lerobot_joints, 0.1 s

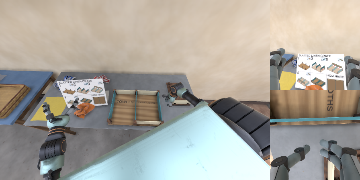R joints -15 43 90 43 -76 26, 339 -477 132, 0 0 -100, 90 -44 -1, 21, tips 0 -19 145, 12 18 147, -12 18 147. L joints -25 15 128 1 -15 92, 509 250 434, 99 -11 -5, -11 -98 -17, 126, tips 0 75 145, 12 -74 147, -12 -74 147. Torso joints 931. Base. Head -25 55. Camera 116 -31 903, 52 -24 -82, -42 -91 0
{"right_j1.pos": -14.8, "right_j2.pos": 43.3, "right_j3.pos": 90.1, "right_j4.pos": 43.5, "right_j5.pos": -75.5, "right_j6.pos": 26.0, "right_grip.pos": 16, "right_thumb_x.pos": 0.0, "right_thumb_y.pos": -19.4, "right_thumb_z.pos": 145.2, "right_index_x.pos": 11.5, "right_index_y.pos": 18.3, "right_index_z.pos": 146.7, "right_middle_x.pos": -11.5, "right_middle_y.pos": 18.2, "right_middle_z.pos": 146.5, "left_j1.pos": -25.4, "left_j2.pos": 14.7, "left_j3.pos": 128.4, "left_j4.pos": 1.4, "left_j5.pos": -14.9, "left_j6.pos": 92.3, "left_grip.pos": 100, "left_thumb_x.pos": 0.0, "left_thumb_y.pos": 75.1, "left_thumb_z.pos": 145.4, "left_index_x.pos": 11.5, "left_index_y.pos": -74.1, "left_index_z.pos": 146.5, "left_middle_x.pos": -11.5, "left_middle_y.pos": -74.1, "left_middle_z.pos": 146.5, "t1.pos": 931.5, "forward.pos": 0.0, "left.pos": 0.0, "turn_left.pos": 0.0, "pan.pos": -25.0, "tilt.pos": 54.9}

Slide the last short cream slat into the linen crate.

{"right_j1.pos": -14.3, "right_j2.pos": 47.8, "right_j3.pos": 83.3, "right_j4.pos": 49.2, "right_j5.pos": -71.1, "right_j6.pos": 20.3, "right_grip.pos": 16, "right_thumb_x.pos": 0.0, "right_thumb_y.pos": -19.7, "right_thumb_z.pos": 145.3, "right_index_x.pos": 11.5, "right_index_y.pos": 17.9, "right_index_z.pos": 147.0, "right_middle_x.pos": -11.5, "right_middle_y.pos": 18.1, "right_middle_z.pos": 146.6, "left_j1.pos": -25.4, "left_j2.pos": 14.6, "left_j3.pos": 128.4, "left_j4.pos": 1.4, "left_j5.pos": -14.9, "left_j6.pos": 92.2, "left_grip.pos": 100, "left_thumb_x.pos": 0.0, "left_thumb_y.pos": 75.2, "left_thumb_z.pos": 145.4, "left_index_x.pos": 11.5, "left_index_y.pos": -74.1, "left_index_z.pos": 146.5, "left_middle_x.pos": -11.5, "left_middle_y.pos": -74.1, "left_middle_z.pos": 146.5, "t1.pos": 931.5, "forward.pos": 0.1, "left.pos": -0.2, "turn_left.pos": 0.0, "pan.pos": -24.9, "tilt.pos": 54.9}
